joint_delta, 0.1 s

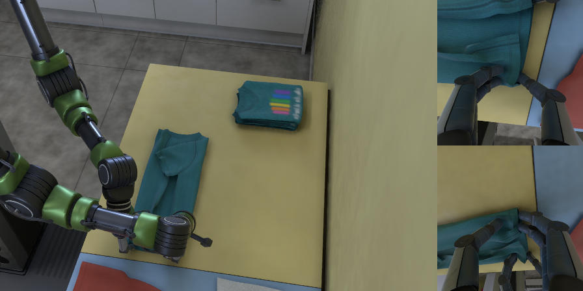R joints 7 20 70 44 -95 99, 567 -192 780, -14 8 -99, -18 -98 -6, 25, tips 0 -21 146, 12 23 146, -12 20 147. L joints -46 17 77 23 -64 129, 443 -190 779, 11 6 -99, 0 -100 -6, 24, tips 0 21 145, 12 -19 147, -12 -21 146. Torso joints 628. Base. Camera 777 -811 1994, -10 63 -77, 99 16 0

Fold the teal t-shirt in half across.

R501501494504500497493t500505499i500497500m500496499 L500499499501503499476t500478490i500517493m500517494 B500500500
